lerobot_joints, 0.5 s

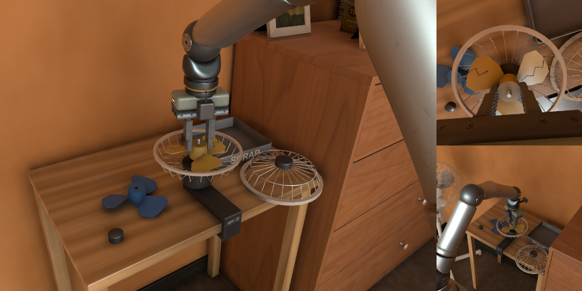R joints 3 35 2 88 -1 57 15, 610 -18 125, 0 0 -100, -28 -96 0, 35. Torso joints 381. Camera 34 387 521, 68 -54 -49, -60 -80 6
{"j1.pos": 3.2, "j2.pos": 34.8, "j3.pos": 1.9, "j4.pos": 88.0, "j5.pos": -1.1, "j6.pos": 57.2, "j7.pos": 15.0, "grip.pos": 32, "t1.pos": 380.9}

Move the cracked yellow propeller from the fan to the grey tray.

{"j1.pos": 3.9, "j2.pos": 32.1, "j3.pos": 1.8, "j4.pos": 82.6, "j5.pos": -0.8, "j6.pos": 65.4, "j7.pos": 14.1, "grip.pos": 23, "t1.pos": 380.8}
